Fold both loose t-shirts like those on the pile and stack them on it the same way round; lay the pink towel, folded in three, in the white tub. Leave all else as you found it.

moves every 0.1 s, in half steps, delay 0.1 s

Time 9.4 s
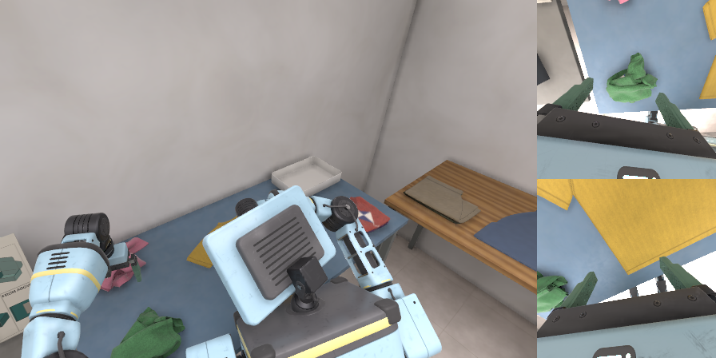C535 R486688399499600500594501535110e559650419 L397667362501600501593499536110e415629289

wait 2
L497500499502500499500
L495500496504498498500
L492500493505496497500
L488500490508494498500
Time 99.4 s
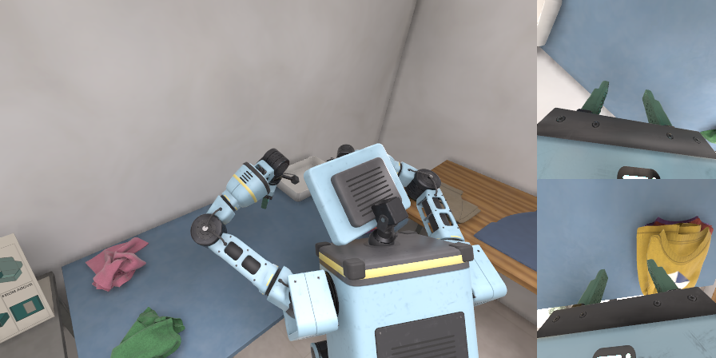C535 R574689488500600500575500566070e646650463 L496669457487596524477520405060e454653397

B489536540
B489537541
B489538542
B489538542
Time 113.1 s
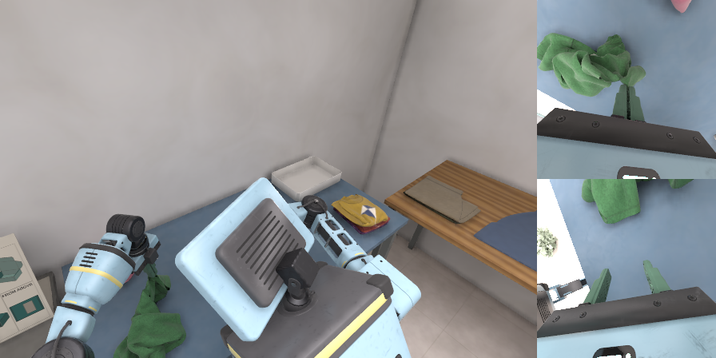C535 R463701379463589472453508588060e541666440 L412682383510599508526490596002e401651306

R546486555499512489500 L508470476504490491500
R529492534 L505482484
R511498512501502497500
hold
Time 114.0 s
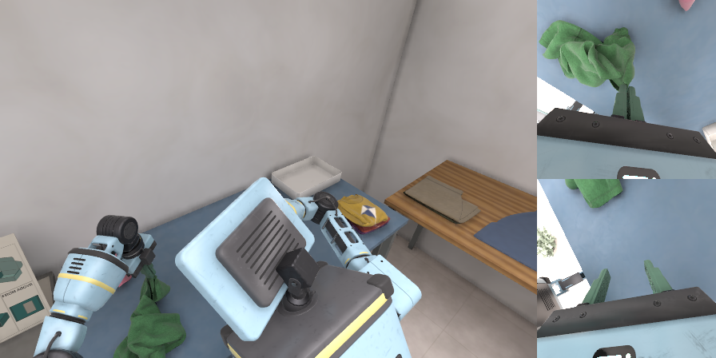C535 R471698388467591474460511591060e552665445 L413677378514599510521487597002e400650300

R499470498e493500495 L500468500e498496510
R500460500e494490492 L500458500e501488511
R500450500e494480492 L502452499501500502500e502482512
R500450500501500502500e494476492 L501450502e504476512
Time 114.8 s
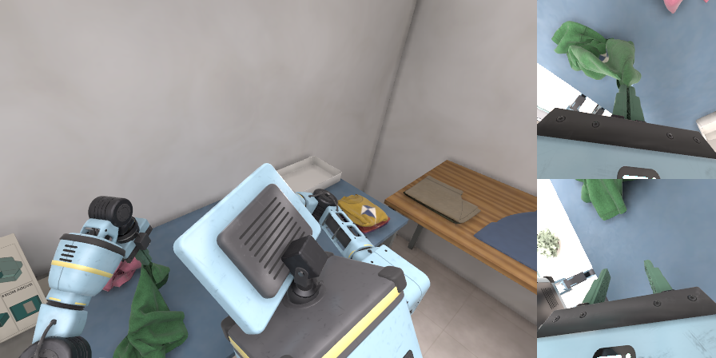C535 R471682388466590475460510591060e549660442 L413661378513599511521486597002e401644305

R500462500e499470494 L500462500e504472503
R500460500e498470492 L500460500e505472504
R500460500e498468492 L500458500e505470504
R500458500e498464492 L500456500e505466504
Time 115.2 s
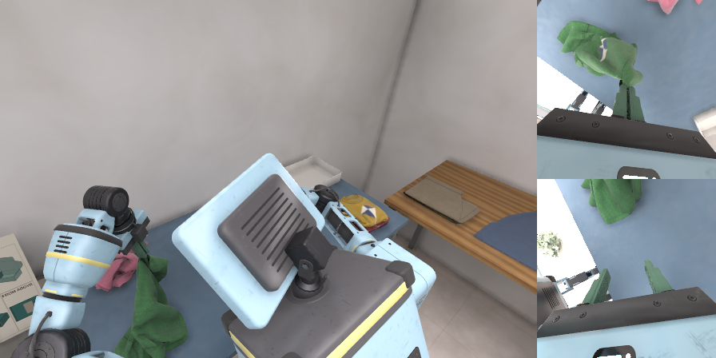C535 R471674388466591475460510591060e549654441 L413653378513599511521487597002e402638306

R500456500502500499500e498464492 L500456500e505466504
R500456500e498464492 L500456500e506466503
R500460500e501466493 L500460500503500501500e505466502
R500462500e503470492 L500462500e505470502
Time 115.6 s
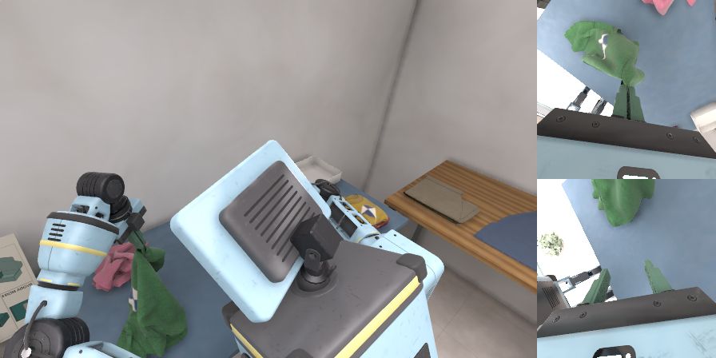C535 R470665388466591475460510591060e549646439 L413643378513599511521486597002e403630307

R500456500e502464490 L500454500e507464505
R500454500e503462489 L500454500e510460506
R500456500e505462488 L500456500e511458503
R500460500e507464487 L501460502e512458501
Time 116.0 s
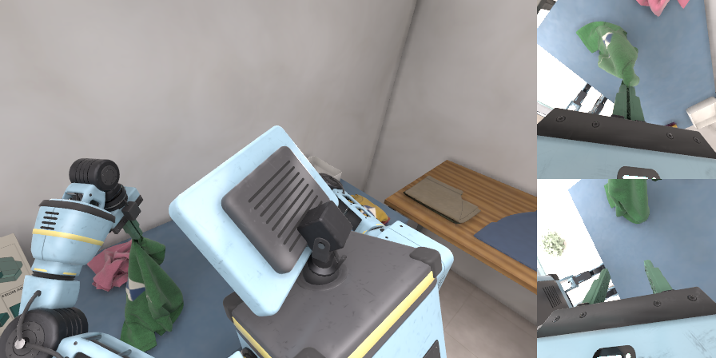C535 R471655388466591475460510591060e549638437 L413634378513598512521486597002e405623307

R500468500e509468486 L501468502e512458496
R500480500e507480487 L498482501497498499500e509468495
R500494500497500499500e502500490 Le506484499
R500502500e497510495 L498504501
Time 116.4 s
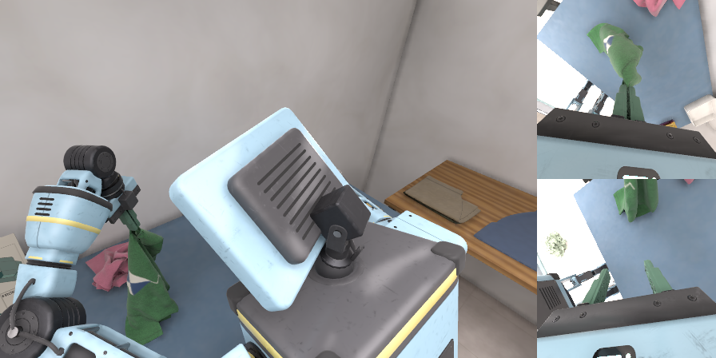C535 R471648388466591475460510591060e551632434 L413627378513598511521486597002e407614307

hold
L500496500
hold
R500498500
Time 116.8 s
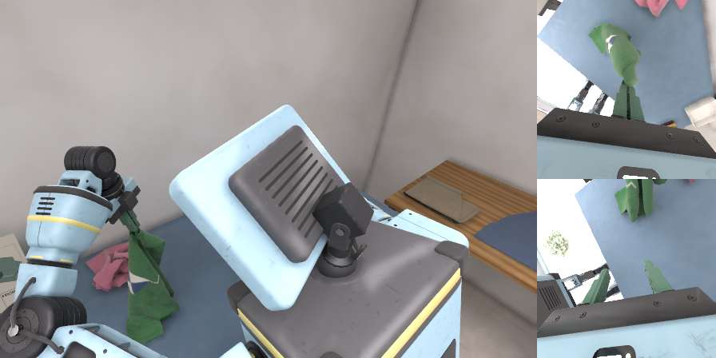C535 R470649388467591474460511591060e551633434 L413628378514599510520487597002e407615307

hold
hold
hold
hold
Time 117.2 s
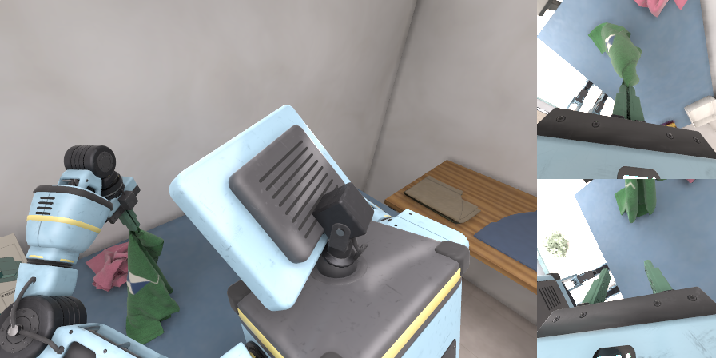C535 R470649388467591474460511591060e551633434 L413628378513599510520487597002e407614307

hold
hold
hold
hold
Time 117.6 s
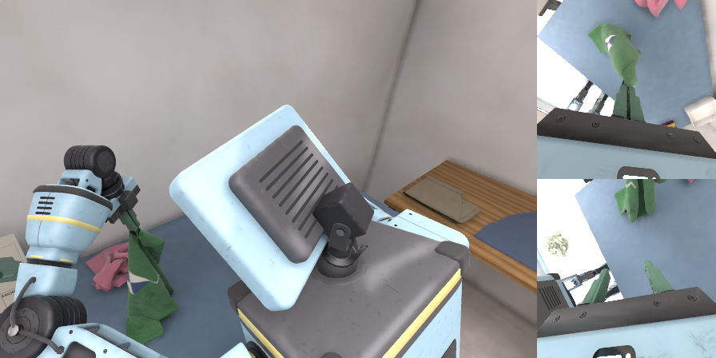C535 R470649388467591474460511591060e551633434 L413627378513599511520487597002e407614307

hold
hold
hold
hold
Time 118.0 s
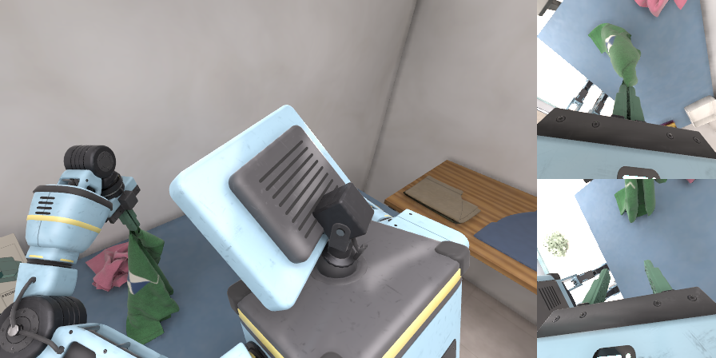C535 R470649388466591474460511591060e551633434 L413627378513599511520487597002e407614307

hold
hold
hold
R499502503513490502500 L506500503502496499500
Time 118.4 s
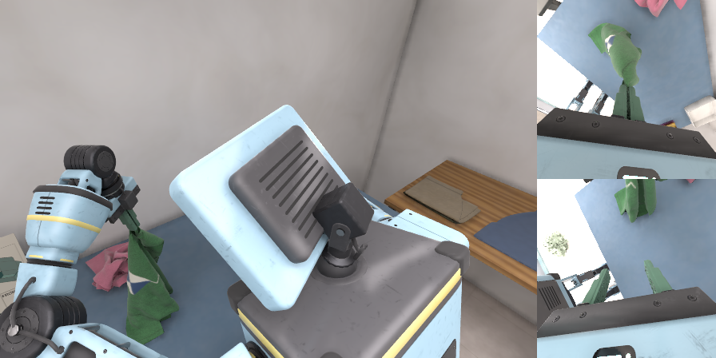C535 R470649388466591474460511591060e551633434 L413627378513599511520487597002e407614307

R498504505524482503500 L511500508501490497500e501492502
R499504507530478505500 L514498509501488497500e501486497
R499504507530478505497 L514498509502488499500e501486497
R501504506528478506500 L514500509502490499500e501490497
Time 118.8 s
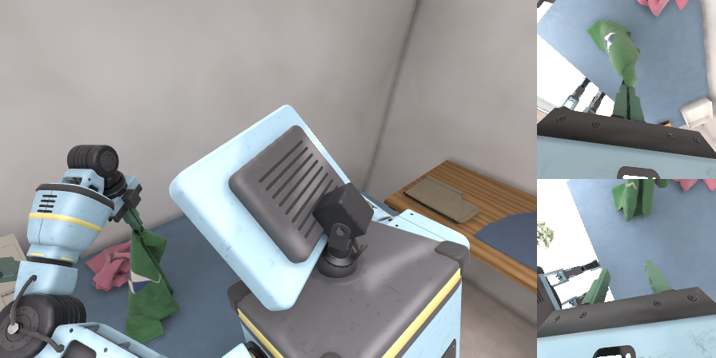C535 R470649389466593484450497587060e549630433 L415627380514598512515486598002e407613307

R499504507528478506500 L514498509502490499500e502488499
R499506507530478505500 L514500509502488499500e501488497
R499506507530478505500 L514500509502488499500e501488497
R499504507528478506500 L511500508501488497500e502488499
